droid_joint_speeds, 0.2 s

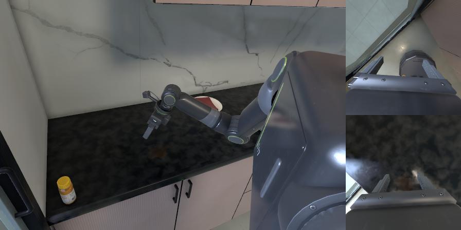R joints 10 27 105 27 -90 7, 519 -347 933, 39 3 -92, 4 -100 -2, 77. L joints 5 1 85 1 -90 1, 425 234 754, 0 0 -100, 0 -100 0, 110. Torso joints 828. Camera 227 294 1512, 24 -78 -57, -94 -34 8

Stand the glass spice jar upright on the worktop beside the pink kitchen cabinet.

[0.29, -0.63, -0.07, -0.45, -0.25, -0.55, 0.30, 0.00, 0.00, 0.00, 0.00, 0.00, 0.00, 0.00, 0.000]
